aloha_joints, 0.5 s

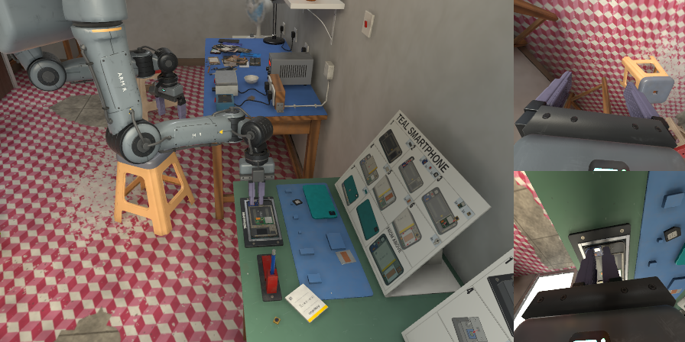R joints -5 5 14 87 70 -88 56, 290 -455 30, -13 -11 -99, 64 -77 0, 15. L joints 12 -6 -25 79 -4 -92 30, 462 37 81, 0 0 -100, 0 100 0, 94. Torso joints 608. Base. Camera -414 -901 721, 69 44 -58, 55 -83 3
[0.210, -0.102, -0.433, 1.371, -0.078, -1.605, 0.522, 1.00, -0.090, 0.089, 0.245, 1.526, 1.224, -1.543, 0.983, 0.16, 0.608, 0.000, 0.000, 0.000]

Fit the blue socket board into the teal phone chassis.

[0.210, -0.102, -0.433, 1.372, -0.078, -1.605, 0.522, 1.00, -0.106, 0.120, 0.206, 1.545, 1.252, -1.577, 0.994, 0.16, 0.608, 0.000, 0.000, 0.000]
